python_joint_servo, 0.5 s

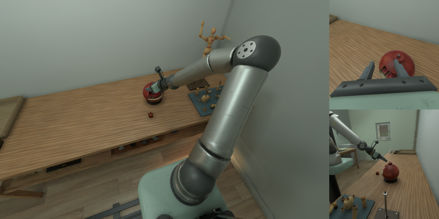R joints 55 39 54 122 -49 -9 1, 607 11 183, 68 41 -61, 51 -86 -1, 56. Torso joints 482. Camera 3 125 735, 57 -20 -79, -33 -94 0
arm.servo_j([0.965, 0.688, 0.951, 2.131, -0.852, -0.153, 0.018])
arm.gripper.move(0.056)
torso.move(0.482)

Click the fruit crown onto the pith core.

arm.servo_j([0.356, 0.446, 0.413, 2.422, -0.024, -0.552, -0.214])
